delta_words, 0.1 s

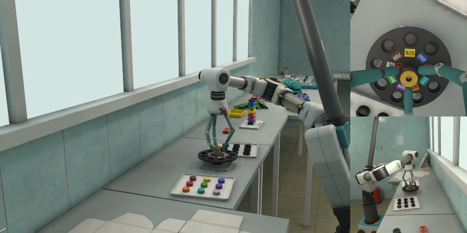R 169 459 1511, 0 100 0, -94 0 35, 36, tips 0 -24 199, 21 12 200, -21 12 199. Base. Camera 1361, 0 21 98, 100 2 0

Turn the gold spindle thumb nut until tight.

R right 0 tipaway 0 close 9t500504500i495497500m503499500 B500500500
